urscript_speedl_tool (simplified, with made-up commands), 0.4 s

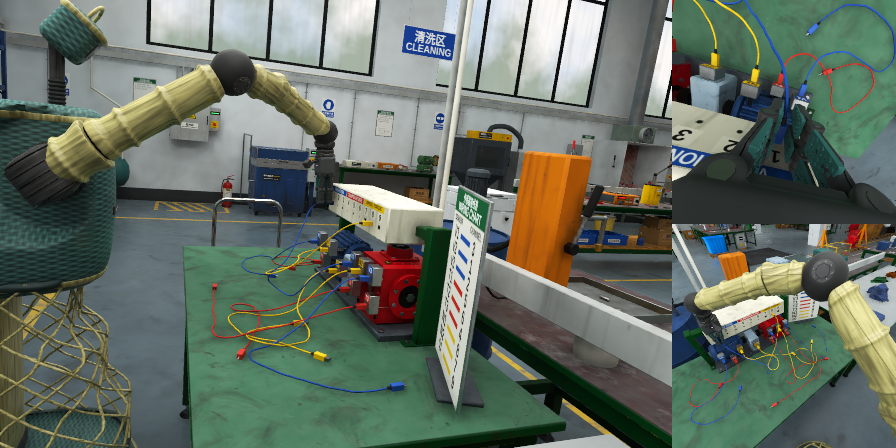R -20 228 1683, 8 100 3, -31 0 95, 13. Base. Camera 533, 2 18 98, 100 -10 0

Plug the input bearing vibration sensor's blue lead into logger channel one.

speedl(in_tool([0.001, -0.001, 0.000, 0.00, 0.00, 0.00]), a=5)
rq_move(173)
set_base([0.000, 0.000, 0.000])
